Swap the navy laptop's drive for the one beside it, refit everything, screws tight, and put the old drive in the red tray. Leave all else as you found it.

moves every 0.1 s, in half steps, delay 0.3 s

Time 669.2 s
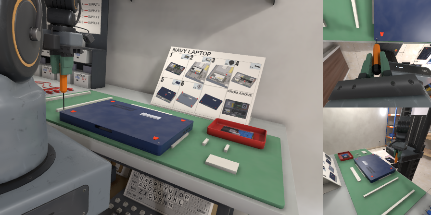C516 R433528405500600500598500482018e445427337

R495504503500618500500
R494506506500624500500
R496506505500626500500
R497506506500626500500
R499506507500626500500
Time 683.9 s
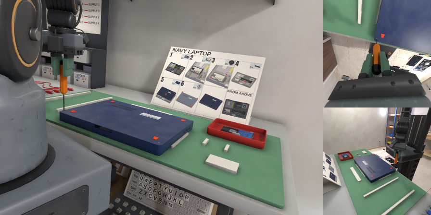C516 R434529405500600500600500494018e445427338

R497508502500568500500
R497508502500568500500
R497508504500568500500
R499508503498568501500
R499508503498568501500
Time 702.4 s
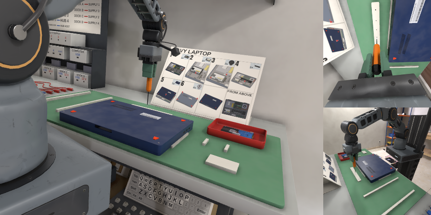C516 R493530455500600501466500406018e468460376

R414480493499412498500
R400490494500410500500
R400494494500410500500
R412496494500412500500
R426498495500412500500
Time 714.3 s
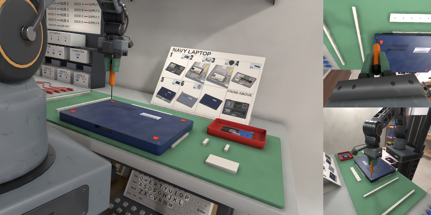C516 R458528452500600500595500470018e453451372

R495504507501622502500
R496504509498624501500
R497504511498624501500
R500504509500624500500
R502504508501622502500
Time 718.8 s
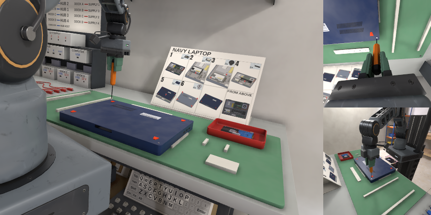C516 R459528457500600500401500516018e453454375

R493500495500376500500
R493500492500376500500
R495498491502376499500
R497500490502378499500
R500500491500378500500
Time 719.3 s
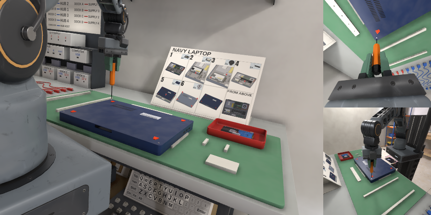C516 R457528456500600500442500418018e452453375

R500498491500376500500
R502500492500376500500
R505500493502376499500
R508500493502378499500
R508500493500386500500
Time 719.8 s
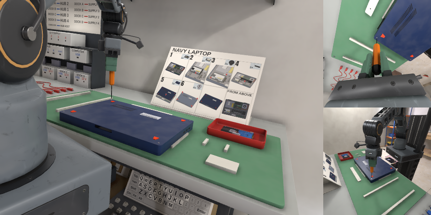C516 R457528453500600500549500413018e452451373

R505502497500426500500
R502508499500480500500
R498508501500546500500
R495506503500594500500
R492506507498618501500
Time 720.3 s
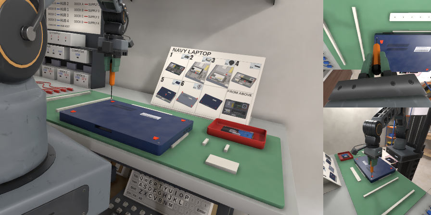C516 R458528452500600500595500470018e453451372

R493506508498624501500
R496506509500626500500
R498506508500624500500
R500506509500624500500
R503506510500626500500
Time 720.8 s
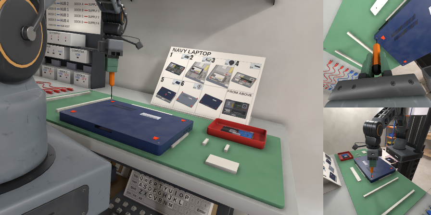C516 R457529454500600500527500404018e452452374

R505506509500626500500
R507506508501624502500
R507506505501624502500
R509506504500624500500
R509506504498626501500
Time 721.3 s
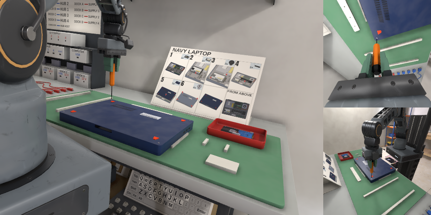C516 R458529456500600500425500434018e452454375

R510506501500626500500
R510506497500624500500
R509506495500624500500
R508506493500624500500
R505506493500624500500
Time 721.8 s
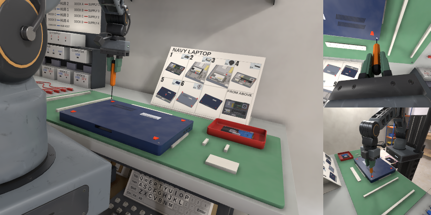C516 R460529456500600500408500539018e453455376

R504506491500624500500
R502506492498626501500
R500506491498626501500
R498506492500624500500
R495506491500624500500
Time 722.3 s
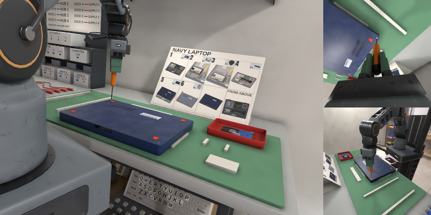C516 R461529454500600500495500600018e454453374

R493506492500626500500
R493506495498626501500
R492506498498616501500
R495506498498574501500
R497506499500530500500
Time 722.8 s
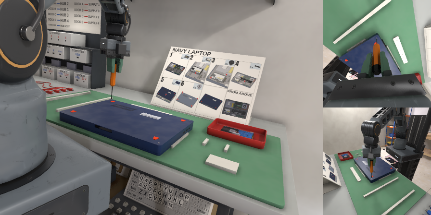C516 R460529452500600500588500548018e453451373

hold
hold
R500500500
R500494500500492500500
R503494501500450500500
R506496503500404500500
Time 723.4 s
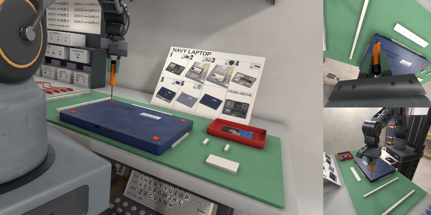C516 R459529452500600500599500516018e453451372

R507500505500382500500
R507500508500378500500
R506498506502378499500
R504500507502378499500
R500500509500376500500
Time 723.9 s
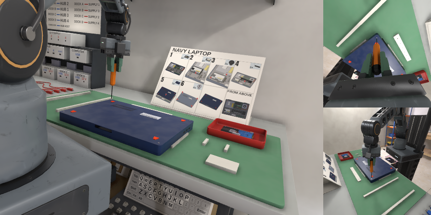C516 R461528453500600500566500575018e454451373

R499500510500376500500
R498500508500376500500
R495498507500378500500
R492500507499378498500
R492500507502376499500
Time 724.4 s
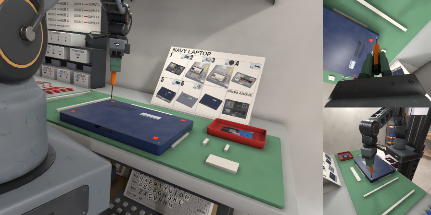C516 R461528455500600500461500592018e454453374

R492500502500376500500
R491500500500378500500
R490500499500378500500
R492500498500376500500
R493498495502376499500
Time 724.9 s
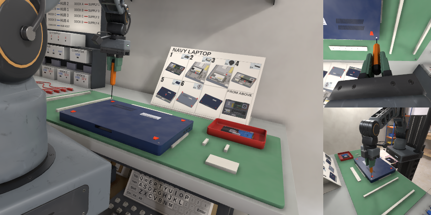C516 R459528457500600500400500505018e453454375

R493500492502376499500
R495498491500376500500
R498500492499378498500
R500500491500378500500
R501500490500376500500
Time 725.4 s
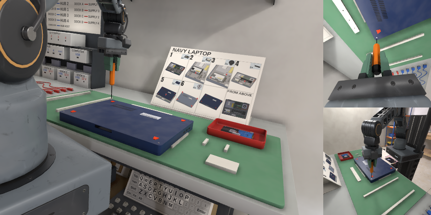C516 R457528455500600500452500412018e452453374

R504498491500376500500
R505500493502378499500
R507500492502378499500
R508500493500386500500
R506502499500426500500
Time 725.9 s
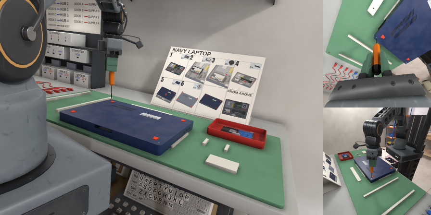C516 R457528453500600500558500419018e452451373

R503508501500480500500
R497508502500544500500
R492506502500594500500
R491506505498620501500
R495508507499624503500
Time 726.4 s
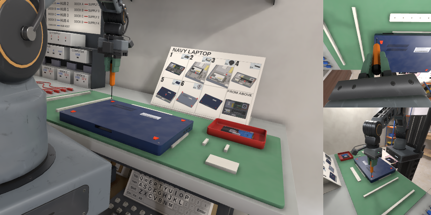C516 R458528452500600500594500466018e453451373

R496508509499624503500
R498508508501626502500
R499508510500626500500
R501508511500626500500
R503508510499624503500
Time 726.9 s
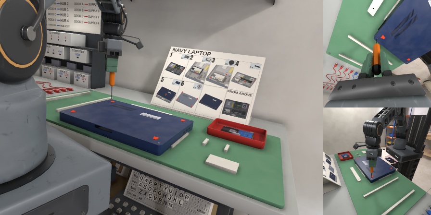C516 R457528454500600500516500401018e452452374

R507508508501624502500
R507508505501626502500
R507508505500626500500
R509508504500626500500
R510508501500624500500
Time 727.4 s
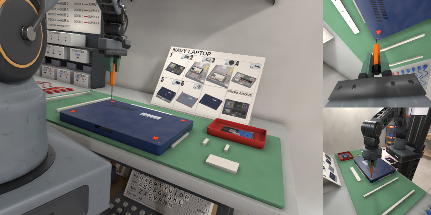C516 R458529456500600500418500442018e453454375

R511508499501624502500
R509508495500626500500
R506506494500626500500
R505506493500624500500
R504506491500624500500
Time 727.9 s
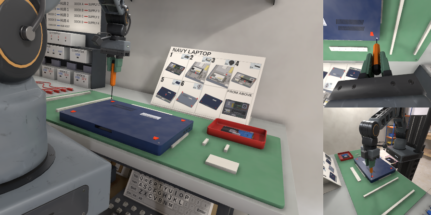C516 R460529456499600500413499549018e454454375

R502506492500626500500
R500506491498626501500
R498506492498626501500
R495506491500624500500
R493506492500624500500
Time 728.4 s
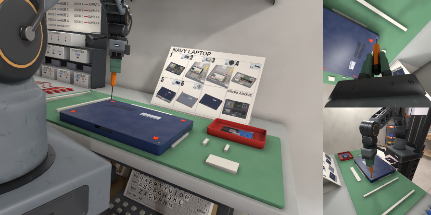C516 R461529454500600500495500600018e454453374

R493506495500624500500
R492506498498616501500
R495506498498576501500
R497506499500530500500
hold
